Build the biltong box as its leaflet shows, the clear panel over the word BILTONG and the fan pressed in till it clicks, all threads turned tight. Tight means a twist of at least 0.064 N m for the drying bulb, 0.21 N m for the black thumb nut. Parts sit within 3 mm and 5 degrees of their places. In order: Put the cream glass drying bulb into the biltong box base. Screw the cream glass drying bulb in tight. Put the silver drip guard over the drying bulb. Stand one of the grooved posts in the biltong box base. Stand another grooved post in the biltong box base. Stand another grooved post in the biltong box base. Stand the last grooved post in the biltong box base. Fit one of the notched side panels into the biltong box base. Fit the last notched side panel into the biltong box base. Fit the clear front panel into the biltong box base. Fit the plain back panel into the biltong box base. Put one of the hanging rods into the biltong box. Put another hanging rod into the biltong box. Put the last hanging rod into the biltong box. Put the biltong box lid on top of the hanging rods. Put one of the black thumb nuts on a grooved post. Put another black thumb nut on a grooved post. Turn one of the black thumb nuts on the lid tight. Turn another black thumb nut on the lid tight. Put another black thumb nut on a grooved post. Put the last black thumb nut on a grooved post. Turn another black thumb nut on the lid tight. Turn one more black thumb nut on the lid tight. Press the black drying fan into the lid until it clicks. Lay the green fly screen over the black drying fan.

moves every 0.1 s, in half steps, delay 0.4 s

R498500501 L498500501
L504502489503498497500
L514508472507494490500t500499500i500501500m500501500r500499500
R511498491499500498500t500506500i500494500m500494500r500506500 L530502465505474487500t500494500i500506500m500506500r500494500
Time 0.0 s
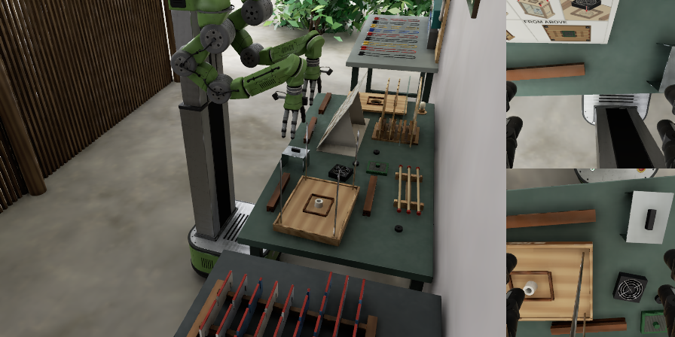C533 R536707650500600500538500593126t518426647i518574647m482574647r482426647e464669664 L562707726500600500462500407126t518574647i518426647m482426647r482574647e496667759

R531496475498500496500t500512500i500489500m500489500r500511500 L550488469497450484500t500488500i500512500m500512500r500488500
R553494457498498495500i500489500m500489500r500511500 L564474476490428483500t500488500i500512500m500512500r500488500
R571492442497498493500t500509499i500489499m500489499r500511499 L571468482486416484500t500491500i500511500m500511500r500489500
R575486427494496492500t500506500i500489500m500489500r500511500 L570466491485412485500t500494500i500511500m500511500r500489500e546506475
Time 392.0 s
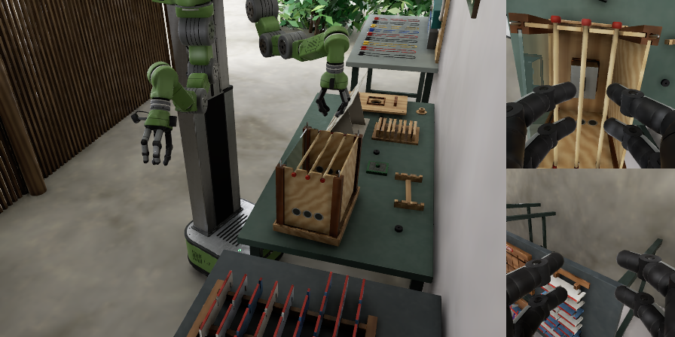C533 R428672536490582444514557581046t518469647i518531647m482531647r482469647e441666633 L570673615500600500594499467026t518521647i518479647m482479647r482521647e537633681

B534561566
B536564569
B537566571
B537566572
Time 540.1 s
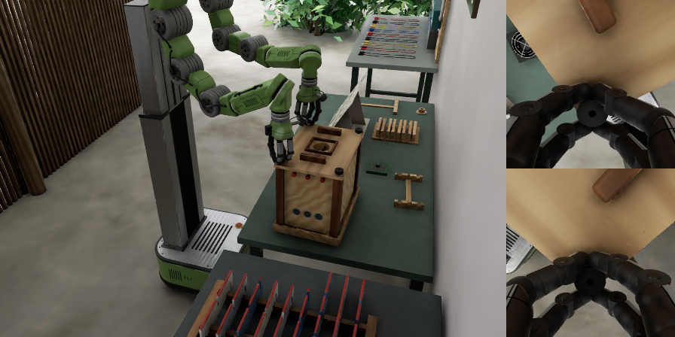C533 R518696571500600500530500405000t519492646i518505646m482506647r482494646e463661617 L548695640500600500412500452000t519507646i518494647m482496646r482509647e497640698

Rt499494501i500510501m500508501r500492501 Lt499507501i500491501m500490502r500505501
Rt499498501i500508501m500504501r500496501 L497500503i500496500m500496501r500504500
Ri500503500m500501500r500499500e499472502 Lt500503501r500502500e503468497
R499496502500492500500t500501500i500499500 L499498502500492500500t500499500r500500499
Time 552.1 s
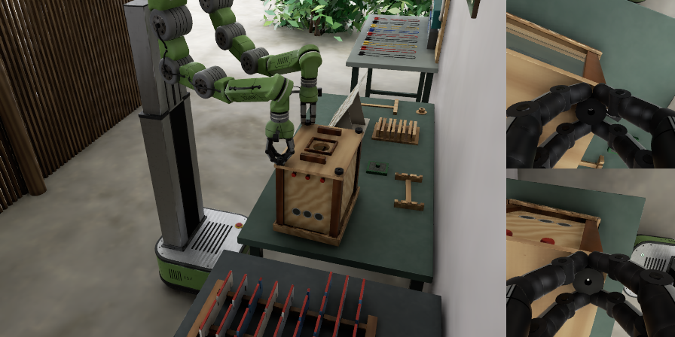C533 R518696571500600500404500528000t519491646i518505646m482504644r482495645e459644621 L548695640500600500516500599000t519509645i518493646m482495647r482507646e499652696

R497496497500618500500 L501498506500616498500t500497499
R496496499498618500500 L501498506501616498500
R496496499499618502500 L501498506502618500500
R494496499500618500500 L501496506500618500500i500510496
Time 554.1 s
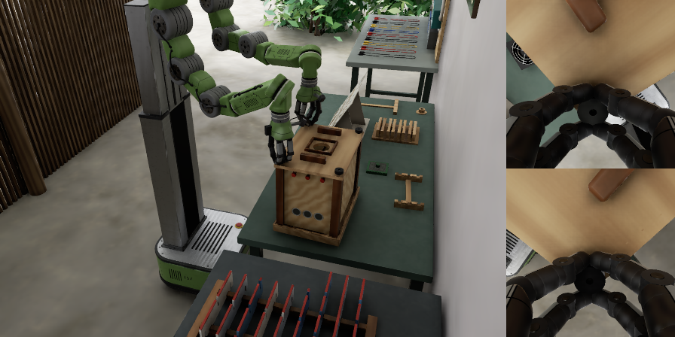C533 R518696571500600500527500404000t519492646i518507646m482505645r482496644e462661617 L548696640500600500408500461000t519509645i518495646m482499646r482506646e497636698

Rt499495501i500507500m500506501r500491502 Li500492501m500489501r500508501
Ri500503500m500502501r500497501 Lt500503501i500497500m500496500r500506500
Ri500501500 Lt500500501m500501500r500502500
R499498502500476500500t500501500i500499500m500499500 L499500504500476500500t500499500i500501500m500502500r500499500
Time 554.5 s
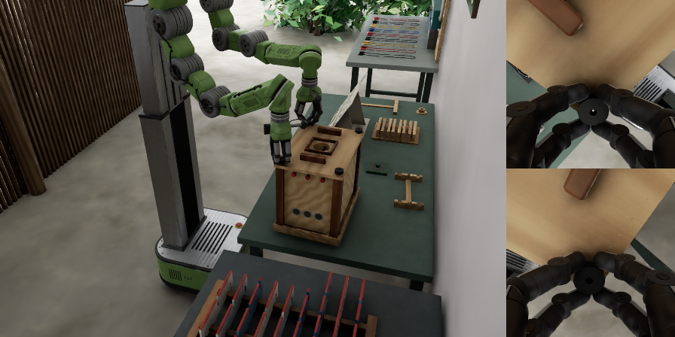C533 R518696571500600500515500401008t519488646i518512646m482511646r482490646e462661617 L548695640500600500404500472008t518512646i518489646m482490646r482510646e497635698

R499498502500432500500r500501500 L499500504500432498500i500501500m500502500r500498500
R499498502500396500500 L499498504500396498500
R499496504500384500500i500499500 L499498502500384500500
R497496505500384500500 L499498502500384500500
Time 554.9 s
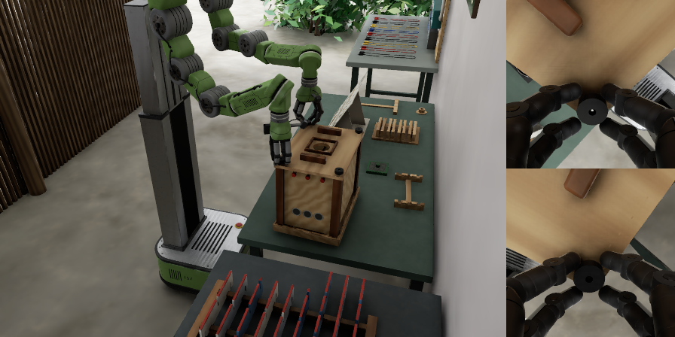C533 R517696571500600500516500401016t518484647i518516647m482515647r482484647e462661617 L548695640499600500404500471016t519516647i518484647m482484647r482517647e497634698

R497498503500384500500 L499498502500384500500
R499498502500382500500 L499498502500382500500
R499498502500382500500 L499498502500382500500
R499496502500384500500 L499498502500384498500
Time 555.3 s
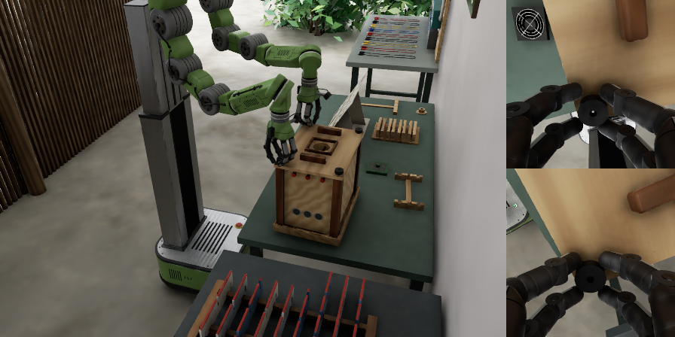C533 R518696571500600500577500436014t518485647i518515646m482514647r482485647e462659618 L548695640500600500447500415014t519515647i518485647m482486647r482515647e497638698

R499498502500384500500 L499498502500384498500
R499496502500382498500 L497498505500382500500
R497498505500382500500 L499498502500382500500
R497498503498384500500 L499500502500382500500
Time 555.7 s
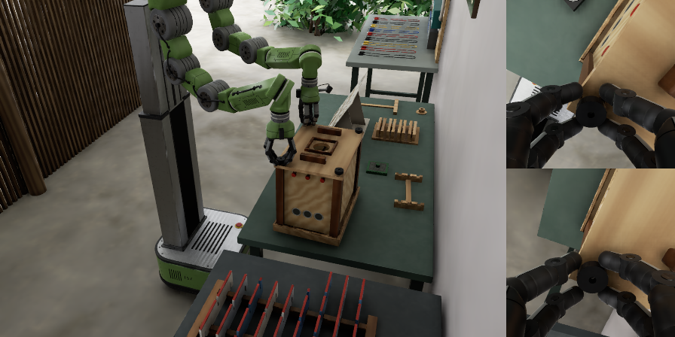C533 R518696571500600500599500514014t518485647i518515647m482514647r482485647e461656618 L548695640500600500527500404014t519515647i518485647m482486647r482515647e497641698

R499498502500384500500 L499498502500384500500
R499498502500384500500 L499498504500384500500
R499496504500384500500 L499498502500382500500
R499498504500384498500 L499498502500384500500
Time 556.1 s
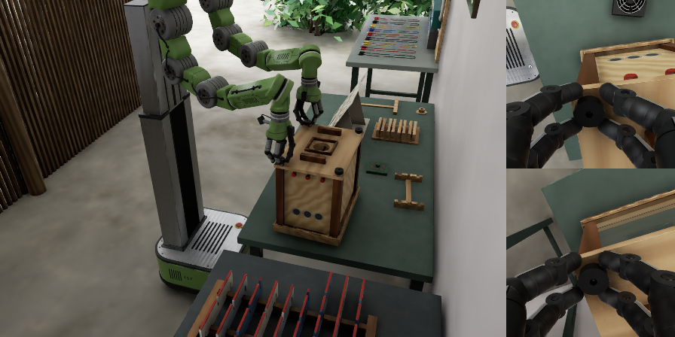C533 R517696571500600500564500577014t518485647i518515647m482514647r482485647e460653619 L548695640500600500584500446014t519515647i518485647m482485647r482515647e498645697

R497498503500382498500 L499498502500384500500
R497498503500382500500 L497498505500382500500
R499496502500382500500 L499498504500382500500
R500496502500384500500 L499498502500384500500
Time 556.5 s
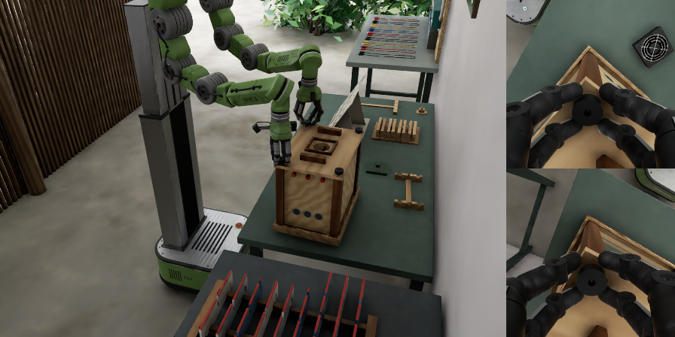C533 R518696571500600500477500597013t518485647i518515647m482514647r482485647e460649620 L548695640500600500593500536014t519515647i518485647m482485647r482515647e498648697

R499498502500384498500 L499498502500382500500
R499498504500384498500 L499498502500382500500
R497498503498382499500 L499500504500382500500
R497496503498382500500 L499498504500384498500
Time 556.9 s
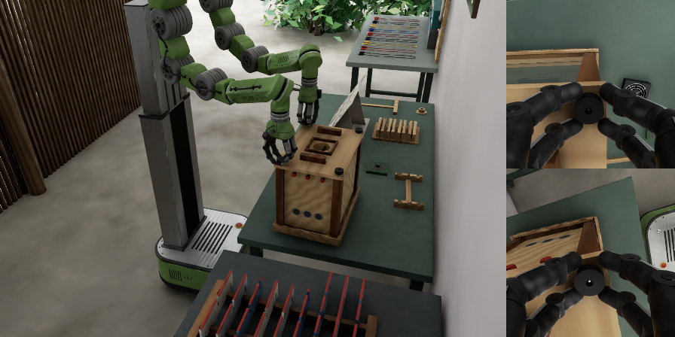C533 R518695571500600501412500548013t518485647i518515647m482514647r482485647e459646620 L548696640500600500536500593014t519515647i518485647m482485647r482515647e498651696

R499496502500382500500 L497498503500384498500
R500496502500384500500t500505500i500495500m500495500r500506500e503470497 L499496502500384500500i500505500m500505500r500495500
R499498502500384500500 L499498502500384500500
R499498504500408500500t500505500i500495500m500495500r500506500 L499498504500408500500i500505500m500505500r500495500
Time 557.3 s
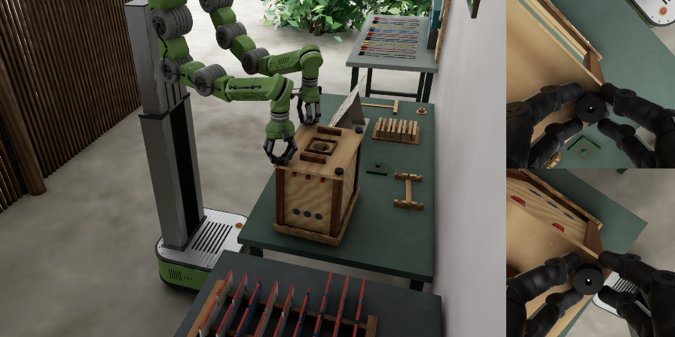C533 R517696571500600500405500468013t518485647i518515647m482514647r482485647e459642621 L548696640500600500455499589014t519515647i518485647m482485647r482515647e499652696

R497498503500452500500t500499500i500495500m500494500r500506500 L497498505500452500500i500506500m500505500r500494500
Ri500495500m500495500r500502499 L499498504i500505500m500505500r500494500
R497498503i500495500m500495500 Li500500499m500505500r500494500
Rt500504499i500496498m500497498r500506497 L497498503t500495498i500505497m500504497r500496497
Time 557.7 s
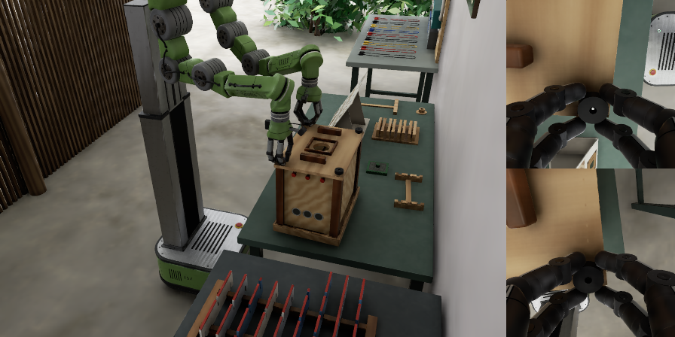C533 R518695571500600500451500413007t518488647i518512647m482511647r482488647e459637621 L548695640500600500407499537011t519515647i518488647m482488647r482512647e499654696

R497498505500526500500t500508497i500492495m500493495r500512495 L497498503500526498500
R497498505500570500500t500509497i500491495m500492495r500513495 L499498502498570499500t500495499i500507498m500504498r500495497
R497498503500604500500 L499498504498602500500i500507498m500504499
R497496503500616500500 L497498505500616500500t500496499i500507498m500505499r500493498
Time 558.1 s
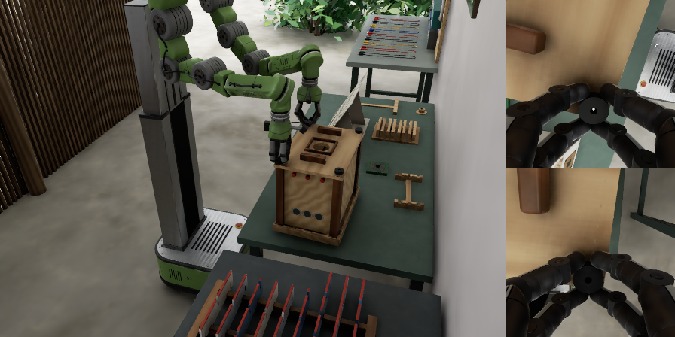C533 R518695570500600500471500404003t519488647i518508647m482506647r482490647e458636621 L548695640499600500401499517008t519515647i518491647m482493647r482507648e499654695

R499496502498616500500 L497498505500616500500i500508497m500506498r500492497
R499496502498618500500 L499498504500618500500t500496498i500509496m500507497r500491496
R498496500498618500500 L499498506500618500500t499496498i500510496m500508496r500490496
R498496500500616500500 L499498506500616500500t499495498i500511495
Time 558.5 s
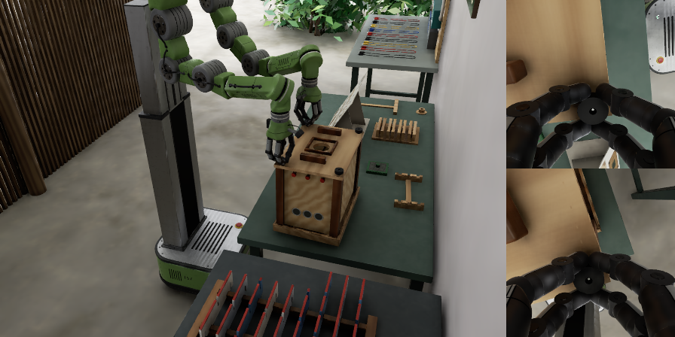C533 R518696571500600501427501432000t519491646i518506646m482506646r482493646e458638621 L548695640500600500422500563004t519511646i518492647m482494646r482507646e499654696

R498496500498618500500 L499498506500616500500m500509496
R498496500498618500500 L501498506500618500500
R498496499498618500500 L501498506500618500500r500490496
R498496499498618500500 L501498506500618498500
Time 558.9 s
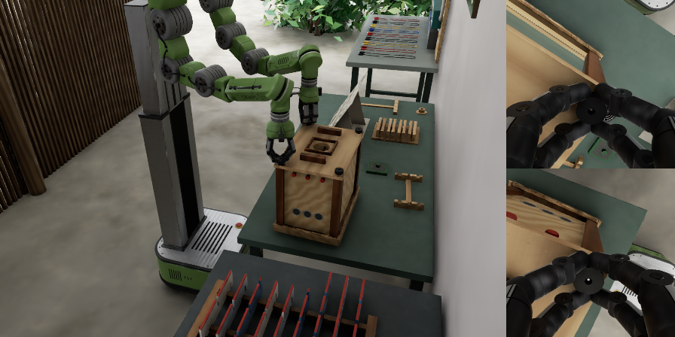C533 R518696571500600501400500508000t519492646i518505645m482506646r482493646e459643621 L548696640500600500495500600002t519510645i518492647m482494646r482506646e499653696

R498496499498618500500 L501498504500618498500
R496496499500618500500 L501498506501618498500m500510496
R496496499500616500500 L501498506502616500500
R496498499500616500500 L501498506500616500500
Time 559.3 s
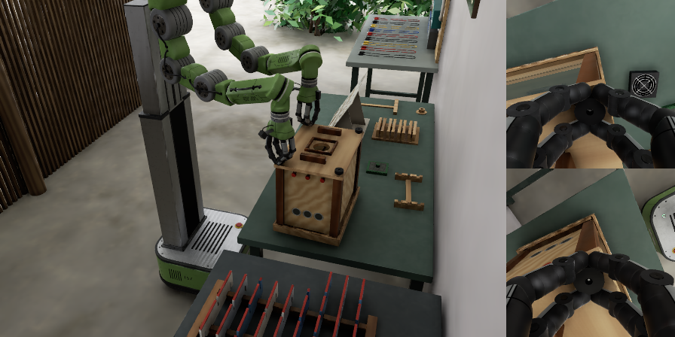C533 R518696571500600500439500579000t519492646i518505645m482506646r482494646e459647620 L548696640499600500570501571000t518509645i518492647m482494646r482506646e498651697

R496498499499618502500t499505498r500509496 L501498506500618500500
R494496499499618502500m500490496 L501498506500616498500
R494496501498618500500 L501498506500616498500i500511496
R496498501500616500500 L501498506500616498500
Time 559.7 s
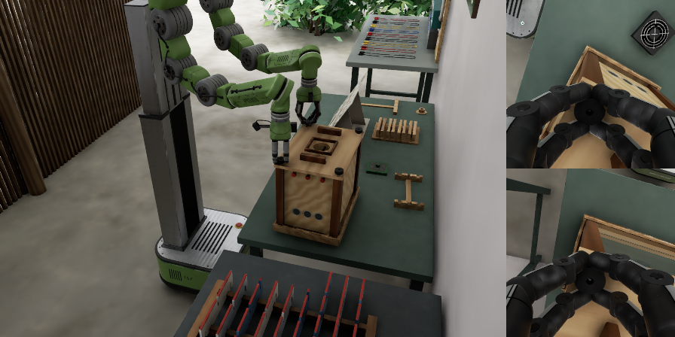C533 R518696571500600500517500599000t519493646i518506646m482507646r482495646e460651620 L548696640500600500600500496000t518508645i518493646m482493646r482505646e498648697

R496498501500616500500 L501498506500618498500
R496496501500618500500 L503498505500618500500t500496499
R496498501500618500500i500491496 L503500505500616500500r500490495
R496498501500618500500r500508496 L503498503500616498500
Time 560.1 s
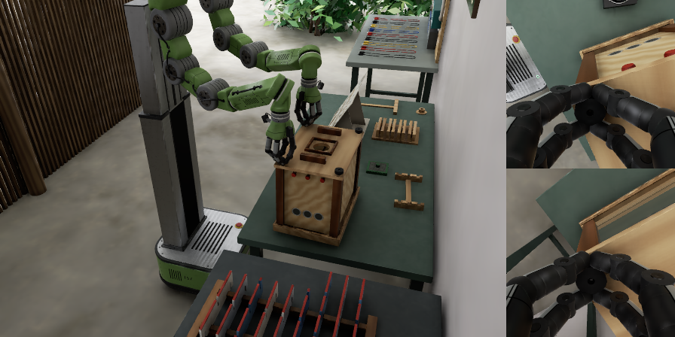C533 R518696571500600500579500562000t519493646i518506646m482508646r482495646e461655619 L548696640500600500572500430000t518508645i518493646m482494646r482505646e497646697

R496496501500618502500 L503498503500618498500m500511495
R496498501500616502500 L503498503500618500500
R496498501500616500500 L503498503500618500500
R496498501498618500500 L500498502498618500500
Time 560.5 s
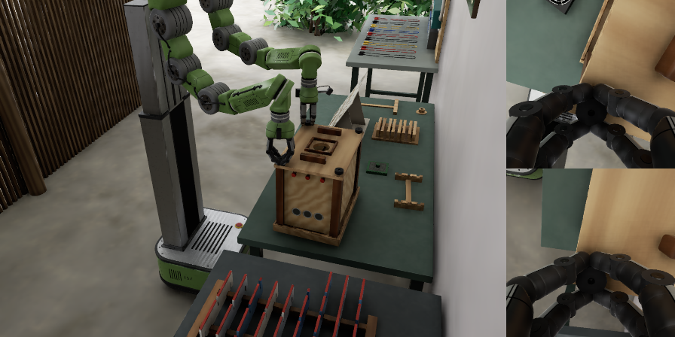C533 R518696571500600500596500473000t519493646i518506646m482508646r482496646e462658618 L548696640499600500487500401000t518509646i518495646m482494646r482506647e497643698

R496496501500594500500t500504498i500493497m500491496r500507497 L500498502498592500500i500507496m500508496r500490495
R496496501500548500500t500500499i500500499m500498498r500500499 L499498502500546500500t500500499i500501499m500501499r500497498
Rt499495500i500506500m500505500r500493500 L499498504500514498500t500504500i500493500m500493500r500505499
Rt499493501i500509501m500508501r500491501 Lt500505501i500490501m500491501r500507500
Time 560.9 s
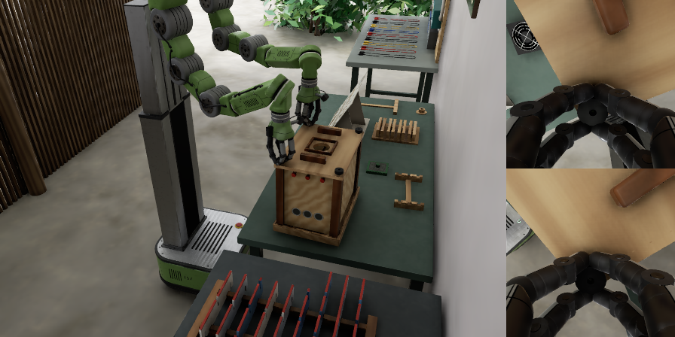C533 R518696571500600501545500411000t519493646i518506646m482507646r482495646e463661617 L548696640500600500417500444000t519509646i518496646m482495646r482507647e497639698

Rt499493501i500510502m500507501r500491501e495476505 Lt499505501i500490501m500491501r500508500e503476497
Ri500508502r500492501 Lt499504501i500492501r500507501e505474495
Rt500497500i500503500r500497500 Li500498500e505478495
Rt500499500i500499500r500499500 Lt500499500r500501500e505482495
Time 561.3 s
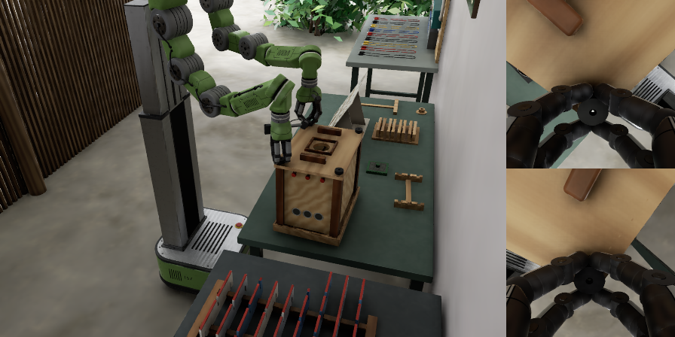C533 R518696571500600501515501401001t519490646i518508645m482509646r482492646e463661617 L548696640500600500404500472002t519511646i518493646m482492646r482509646e497637698

R499500502500474500500t500501500r500501500 L499500502500474500500t500499500r500499500
R499498502500430500500i500499500e502500500 L499500502500430500500r500498500e503494497
R499498504500398500500r500501500 L499498502500396500500
R499498504500386500500t500501500 L499498502500384500500
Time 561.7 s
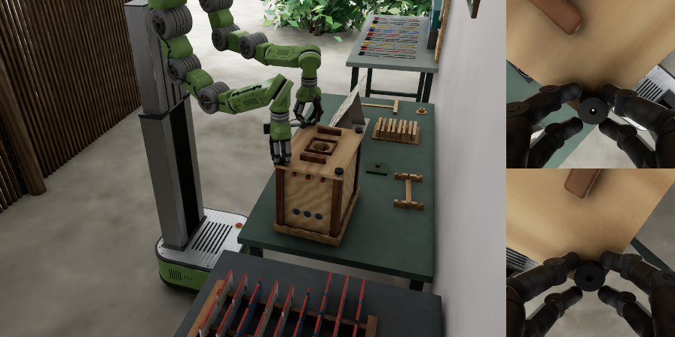C533 R517696571500600500515500401016t518484647i518516647m482514647r482484647e462658618 L548696640500600500404500472016t518516647i518484647m482485647r482516647e497637698

R497498503500384500500 L497498503500384500500
R497496503500382500500 L499498504500384500500
R499498502500382500500 L499498502500382500500
R499498502500382500500 L499498502500382498500
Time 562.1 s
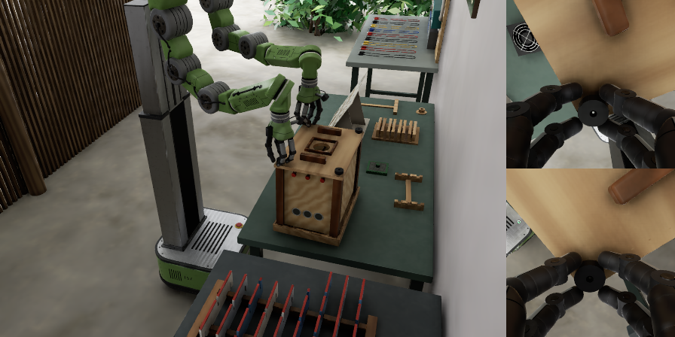C533 R518696571500600500554500416013t518485647i518514647m482514647r482485647e462658618 L548696640500600500424500435014t518515647i518485647m482485647r482515647e497637698

R499498502500382498500 L499498502500382498500
R499498502500384498500 L499500502500384500500
R499498502500384500500 L499498504500384500500
R499498504500384500500 L499498504500384500500m500501500
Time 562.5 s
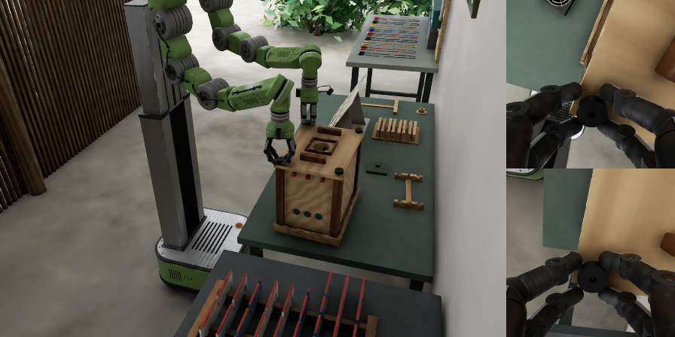C533 R517696571499600500600501493013t518486647i518515647m482514647r482485647e461655619 L548696640500600500506500400014t518515647i518485647m482485647r482515647e497640698

R499496504500382500500 L499500502500382500500
R499496502500382500500 L499498502500382500500
R499498502498382500500 L499498502500382500500
R499498502500384498500 L499498502500384500500
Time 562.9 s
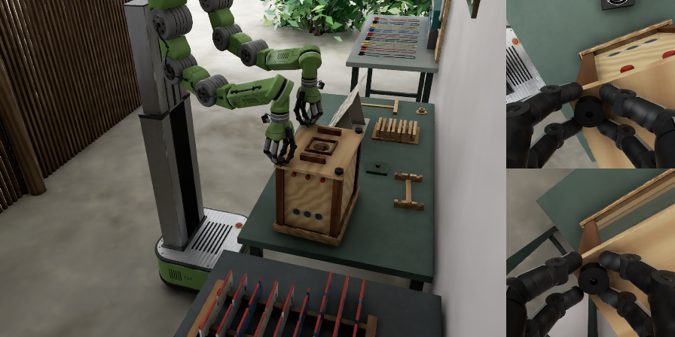C533 R517696571500600500572500569013t518486647i518515647m482514647r482485647e460652619 L548696640500600500578500437014t518515647i518485647m482485647r482515647e497644698

R497498503500384500500 L499498502500384500500
R497498503500384500500 L499498502500382500500
R499498502500382500500 L497500505500382500500
R499496502500382498500 L499498504500384500500
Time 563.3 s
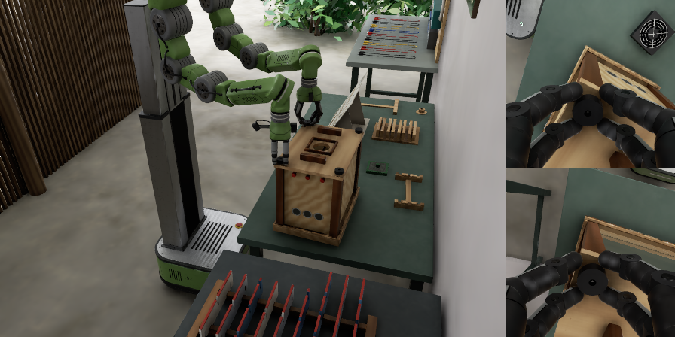C533 R518696571500600500508500600013t518486647i518515647m482515647r482485647e460648620 L548696640500600500600500505014t518515647i518485647m482485647r482515647e498647697

R499496502500382498500 L499498502500384500500
R499498504500384500500 L499498502500382500500
R499498502498384500500 L499498502500382500500
R499498502500382498500 L499498504500382500500
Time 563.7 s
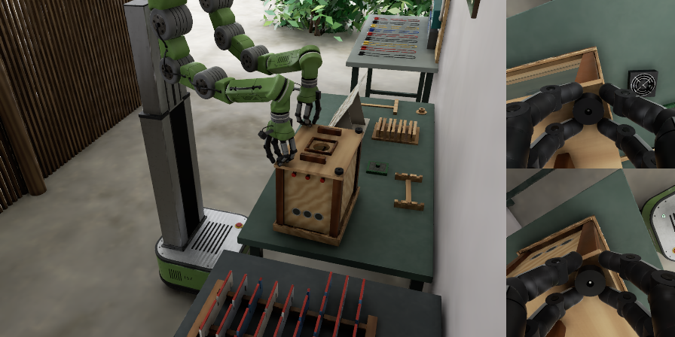C533 R518696571500600500424500565013t518486647i518515647m482515647r482485647e459644620 L548696640500600500555500584014t518515647i518485647m482486647r482515647e498650697

R497498505500384500500e500474500 L499498504500384498500
R497498503500384500500 L497498505500384498500
R499498502500382500500t500505500i500495500m500495500r500505500e501490498 L497498503500382500500t500499500i500505500m500506500r500495500e501506498
R499498502500382498500 L499498502500384500500
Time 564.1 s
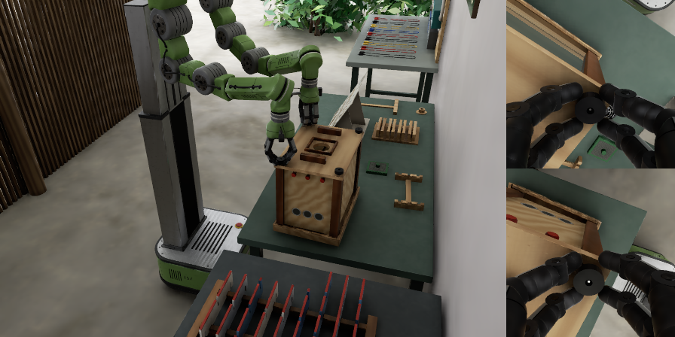C533 R518696571500600500401500488013t518486647i518515647m482515647r482485647e459641620 L548696640500600500475499597014t518515647i518485647m482486647r482515647e499652696

R499498504500408500500t500499500i500495500m500495500r500505500 L499500502500408500500i500505500r500495500
R499498504500454500500t500497500i500494500m500495500r500506500 L499498502498452500500i500506500m500506500r500494500
R497498503i500495500m500495500r500506500 Li500505500m500505500r500495500
Ri500497500m500495500r500506500 Li500506500r500495500
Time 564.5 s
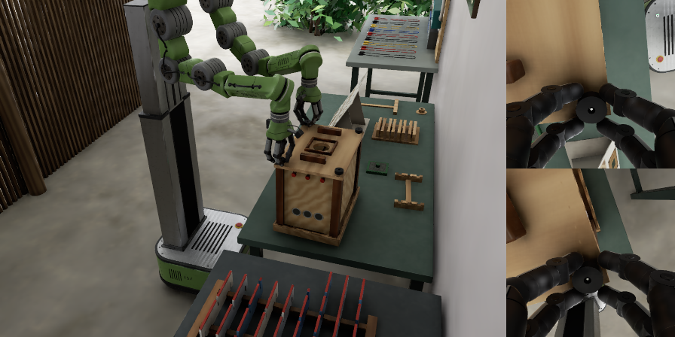C533 R517696571500600500443500418009t518488647i518513647m482513647r482487647e458637621 L548696640500600500411500546012t518515647i518487647m482488647r482513647e499654696

R497498503500500500500t500504499i500495498m500496498r500505498 Lt500496498i500505497m500504497r500495497
Rt500508498i500490495m500492496r500509495 Lt500494498i500508496m500507496r500493496
Rt500507498i500491495m500493496r500508495
R497496503500524500500i500492496m500494497r500507496 L499496504500524498500t500494498m500507497r500492496
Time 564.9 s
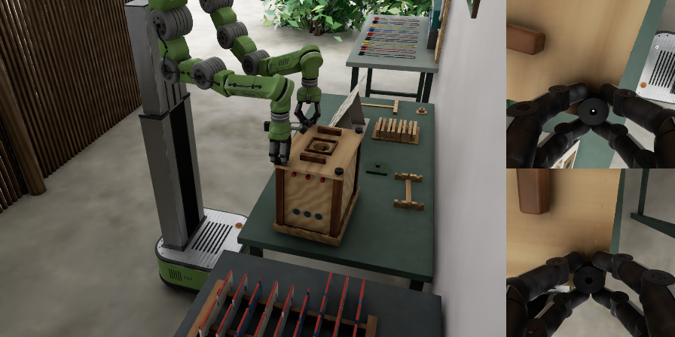C533 R518696571500600500470500405007t519486647i518509648m482507647r482492648e458636621 L548696640499600500401499516008t518515647i518491648m482493647r482508648e499655696

R497496503500568500500t500505498i500491496m500493497r500508496 L499496504500568498500i500507497r500492497
R497496505500604500500m500492497r500509496 L497496505500602500500
R497496505500618500500t499506497i500491496m500491496r500510495 L499496504500616500500i500508497m500507497r500491497
R499496504498618500500t499505498r500510496 L499498504500616500500t500495498i500509496m500508496r500490496
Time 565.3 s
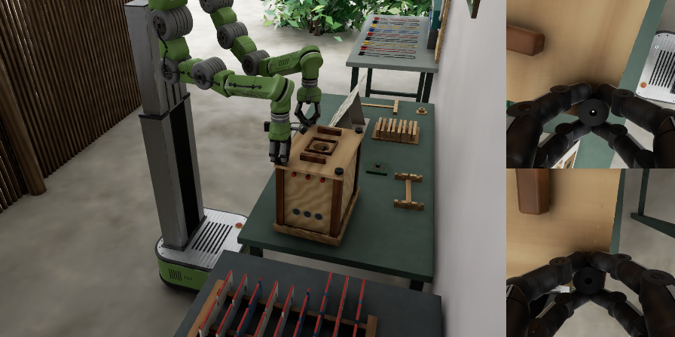C533 R518696571500600500469500405001t519490646i518507646m482506646r482493646e458636621 L548696640499600500402499518003t518512646i518493646m482495646r482508647e499655696

R499496504498616500500 L499498506500616500500t500494498i500510496m500510496r500489495
R499496502498616500500 L499498506500616500500
R500496502500618500500 L499498506500616500500
R500496500500618500500 L501498504500614500500i500511495
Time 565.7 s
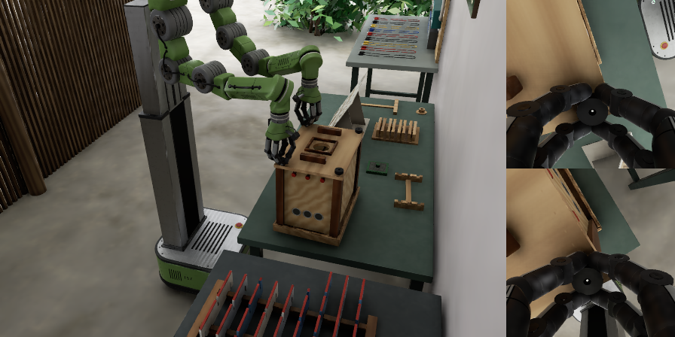C533 R517696571500600501415500448000t519491646i518505645m482505646r482493646e458639621 L548696640500600500437500577002t519511646i518493646m482495646r482507647e499654696

R500496500498618500500 L501498504500616500500
R498496499498616500500 L501498506500616500500
R498496499498616500500 L501498506500616498500
R498496499498616500500 L501498506500614498500
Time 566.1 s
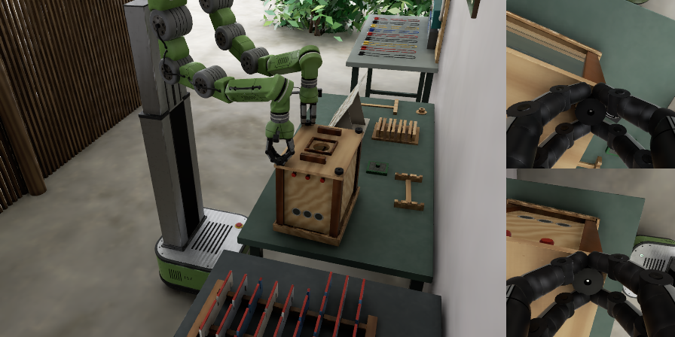C533 R517696571500600501404500528000t519491646i518505645m482504645r482495646e459644621 L548696640500600500514500599000t519509645i518492647m482495646r482507646e499652696

R498496499498618500500 L501498506500614498500
R496496499500618500500 L501498506500616500500
R495496497500616500500 L501498506502616500500
R495496497500616500500 L501498506500616498500
